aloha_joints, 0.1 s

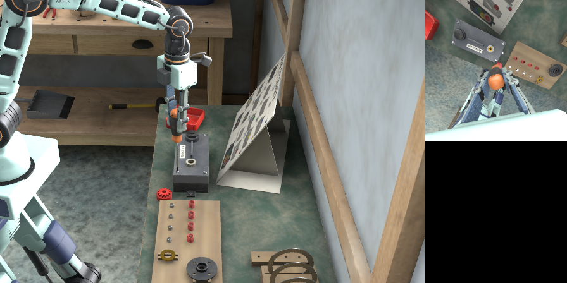R joints -10 16 18 98 -6 68 -22, 445 197 243, -1 -1 -100, 79 -61 0, 32. Torso joints 367. Base. Camera 799 -1054 1051, -16 81 -56, 98 22 3
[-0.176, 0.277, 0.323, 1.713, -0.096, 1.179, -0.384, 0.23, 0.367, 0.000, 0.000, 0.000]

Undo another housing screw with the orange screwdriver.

[-0.234, 0.265, 0.250, 1.721, -0.069, 1.173, 0.089, 0.00, 0.367, 0.000, 0.000, 0.000]
